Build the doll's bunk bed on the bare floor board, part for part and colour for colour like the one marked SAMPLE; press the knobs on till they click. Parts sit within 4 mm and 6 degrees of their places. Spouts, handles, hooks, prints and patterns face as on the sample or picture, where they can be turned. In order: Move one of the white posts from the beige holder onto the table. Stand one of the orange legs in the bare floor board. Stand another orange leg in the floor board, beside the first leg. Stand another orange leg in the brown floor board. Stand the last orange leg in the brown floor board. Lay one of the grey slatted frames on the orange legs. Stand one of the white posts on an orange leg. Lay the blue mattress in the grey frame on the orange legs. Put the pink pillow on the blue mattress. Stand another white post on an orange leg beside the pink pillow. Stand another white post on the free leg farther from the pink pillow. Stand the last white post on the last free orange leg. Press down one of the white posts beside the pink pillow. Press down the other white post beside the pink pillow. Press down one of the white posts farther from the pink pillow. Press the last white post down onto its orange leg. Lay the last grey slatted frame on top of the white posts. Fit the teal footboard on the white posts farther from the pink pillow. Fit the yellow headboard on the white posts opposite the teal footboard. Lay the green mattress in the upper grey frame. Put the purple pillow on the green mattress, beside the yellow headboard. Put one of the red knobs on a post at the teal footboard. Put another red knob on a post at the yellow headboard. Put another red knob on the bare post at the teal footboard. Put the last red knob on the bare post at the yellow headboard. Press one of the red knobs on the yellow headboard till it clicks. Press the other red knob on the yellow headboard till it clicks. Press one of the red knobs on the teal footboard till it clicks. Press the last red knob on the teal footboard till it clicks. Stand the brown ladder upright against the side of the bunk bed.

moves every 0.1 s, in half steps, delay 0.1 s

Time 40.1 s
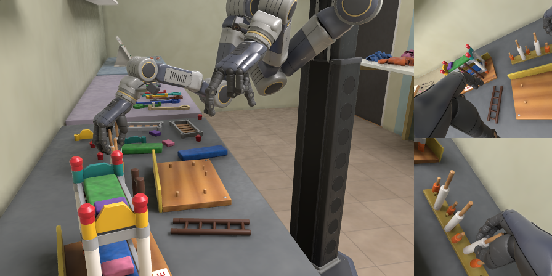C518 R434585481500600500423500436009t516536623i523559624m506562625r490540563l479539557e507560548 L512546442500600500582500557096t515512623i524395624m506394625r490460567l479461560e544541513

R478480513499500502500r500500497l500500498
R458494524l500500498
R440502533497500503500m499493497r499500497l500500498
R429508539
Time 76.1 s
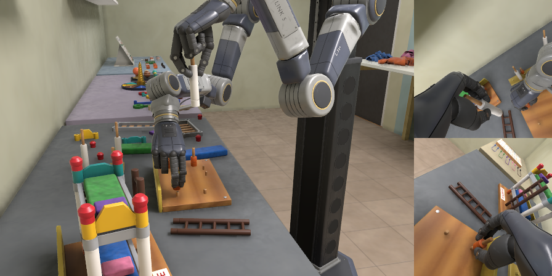C518 R480593446500600497518497402011t516533624i523558626m506559625r489543556l478542551e506556540 L492526435501600500596500529009t514465624i523441625m505440625r490457556l478458550e553541443

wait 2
R503500503502500494500
R503502503504500490500
R500504503
R500508503500500497500
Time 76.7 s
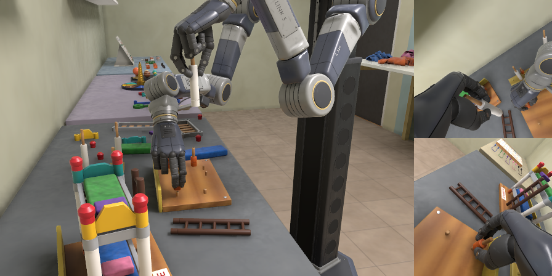C518 R481593446505600499517498402011t516533624i523558626m506559625r489543556l478542551e505555539 L492526435501600500596500529009t514465624i523441625m505440625r490457556l478458550e553541443

R500512503
R500514503
R502514501
R503514503
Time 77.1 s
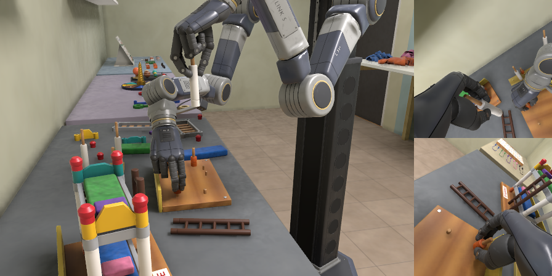C518 R480596446506600498517498402011t516533624i523558626m506559625r489543556l478542551e506556539 L492526435501600500596500529009t514465624i523441625m505440625r490457556l478458550e553541443

R503510503
hold
hold
Rt500506499i500497499m500497499 L504506495500502500500
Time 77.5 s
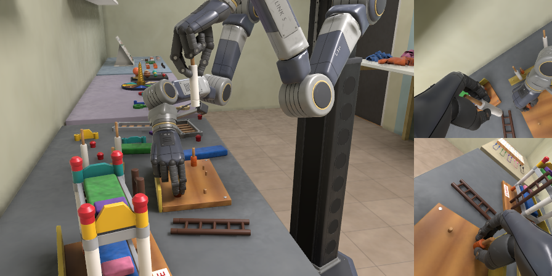C518 R481598446506600498517497402011t515533624i523558626m506559625r489543556l478542551e506556540 L492526435501600500596500529009t514465624i523441625m505440625r490457556l478458550e553541443

Rt500502500i500499500m500499500 L510514488500506500500
Rt500499500i500501500m500501500 L518524476500512500500
Rt500498500i500502500m500502500 L525532468500518500500
Rt500497500i500504500m500503500 L530542460500524500500
